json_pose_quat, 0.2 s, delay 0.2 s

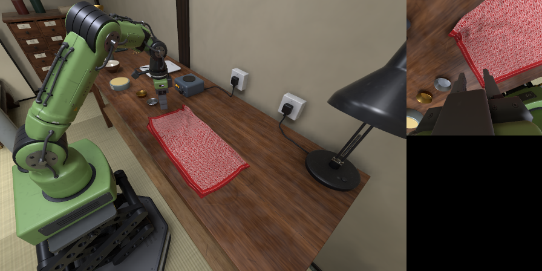R 430 110 849, 0 0 -100, -37 -93 0, 41. Camera 132 -516 1295, 47 56 -68, 78 -62 3
{"arm": {"position": [0.430, 0.110, 0.849], "rotation": [0.001, 0.982, -0.187, 0.002], "gripper": 0.041}}

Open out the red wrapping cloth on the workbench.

{"arm": {"position": [0.405, 0.111, 0.847], "rotation": [0.002, 0.999, -0.040, 0.002]}}
